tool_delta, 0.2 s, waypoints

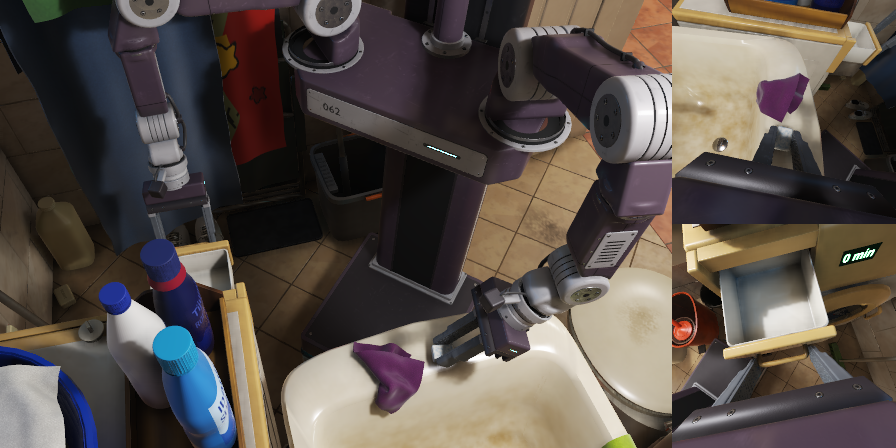R -295 966 698, 8 94 -34, -97 0 -22, 82. L 174 888 432, -57 82 -3, -5 0 100, 25. Camera 1760, 0 79 61, 100 0 0

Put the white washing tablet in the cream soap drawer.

R500501501500500501487 L516500478500500500489
